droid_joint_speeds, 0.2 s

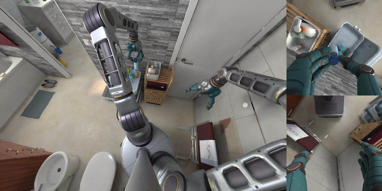R joints -14 47 16 96 -37 54 -37, 647 85 1119, 0 0 -100, 0 100 0, 202, tips 0 -119 232, 37 116 235, 0 116 235, -37 116 235. L joints 74 27 28 86 -30 57 -48, 419 820 1131, 0 1 -100, -98 18 0, 36, tips 0 32 231, 37 -24 233, 0 -32 235, -37 -24 233. Torso joints 242. Camera 11 58 1924, 25 37 -89, 83 -56 0

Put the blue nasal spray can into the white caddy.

[0.00, 0.01, 0.00, -0.01, 0.00, 0.00, 0.00, 0.00, 0.000, 0.000, 0.000, 0.000, 0.000, 0.000, 0.000, 0.000, 0.000, 0.000, 0.000, 0.000, -0.29, -0.01, 0.00, -0.28, 0.02, 0.33, 0.14, 0.90, 0.000, 0.000, 0.000, 0.000, 0.000, 0.000, 0.000, 0.000, 0.000, 0.000, 0.000, 0.000, 0.000]
